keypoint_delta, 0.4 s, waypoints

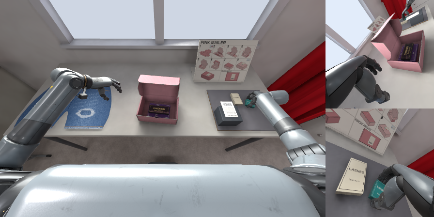R 621 641 449, 1 100 2, 43 -3 90, 51, tips 17 11 124, 26 78 125, 6 79 125, -16 80 121. L -283 484 395, 6 100 6, -72 8 -69, 64, tips 17 -7 124, 27 -87 125, 6 -87 125, -16 -87 121. Base. Camera 668, 0 85 52, 100 0 0

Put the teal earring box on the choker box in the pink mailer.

R487401496507501515494501488t502516498i499492499m500495499r500499500 L500500500497500497503500503t500500500i500500500m500500500r500500500 B500500500
